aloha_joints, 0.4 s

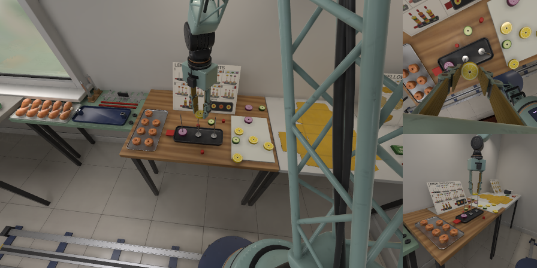R joints -25 31 113 -1 36 58, 647 285 226, -1 -1 -100, -53 -85 2, 50. Torso joints 163. Camera 56 218 786, 62 7 -78, 11 -99 0
[-0.436, 0.548, 1.978, -0.011, 0.630, 1.004, 0.28, 0.163]

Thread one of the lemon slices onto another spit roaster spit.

[-0.444, 0.572, 1.947, -0.001, 0.624, 1.003, 0.26, 0.163]
